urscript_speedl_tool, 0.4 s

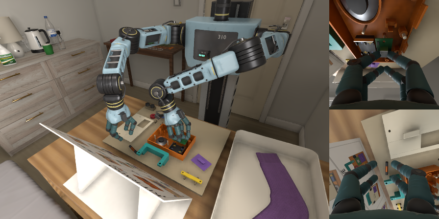R -187 467 489, 0 100 0, 74 0 67, 28, tips 19 -22 131, 19 22 131, -19 23 131, -19 -23 131. L 57 499 487, 40 88 -25, 53 0 85, 11, tips 19 13 131, 19 -14 131, -19 -6 128, -19 6 128. Base. Camera 563, -3 59 81, 100 4 0

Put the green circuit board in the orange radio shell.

speedl(in_tool([-0.004, 0.000, -0.003, 0.00, 0.00, 0.00]), a=5) # right
rq_move(190) # right
set_thumb([0.000, 0.000, 0.000]) # right
set_index([0.000, 0.000, 0.000]) # right
set_middle([0.000, 0.000, 0.000]) # right
set_ring([0.000, 0.000, 0.000]) # right
speedl(in_tool([-0.002, 0.001, 0.004, 0.00, 0.00, 0.00]), a=5) # left
rq_move(255) # left
set_thumb([0.000, 0.000, 0.000]) # left
set_index([0.000, 0.000, 0.000]) # left
set_middle([0.000, 0.000, 0.000]) # left
set_ring([0.000, 0.000, 0.000]) # left
set_base([0.000, 0.000, 0.000])
